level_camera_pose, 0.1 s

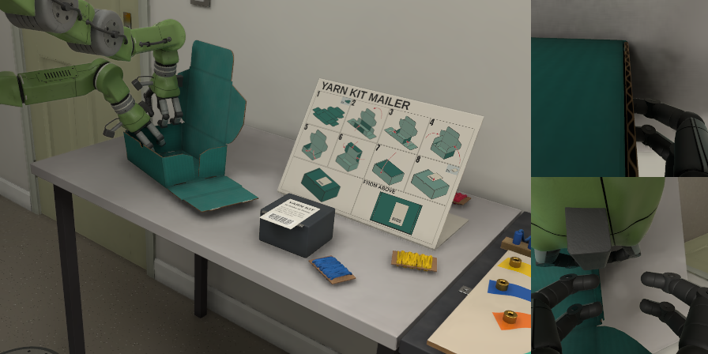R -265 556 1650, -10 98 17, -54 -20 82, 44, tips 18 -29 127, 18 32 131, -18 32 131, -18 -28 128. L -278 623 1605, 45 86 24, -55 6 83, 5, tips 18 11 127, 18 -11 127, -18 -11 128, -18 11 126. Base. Camera 642, 2 40 92, 100 -5 0
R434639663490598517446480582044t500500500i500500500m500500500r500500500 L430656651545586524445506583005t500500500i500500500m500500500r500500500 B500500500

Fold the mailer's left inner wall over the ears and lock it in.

R434643662488598518446479582050t500494507i500500501r500493506 L430659651544586524445506583000t500492496i500513492m500516490r500486493
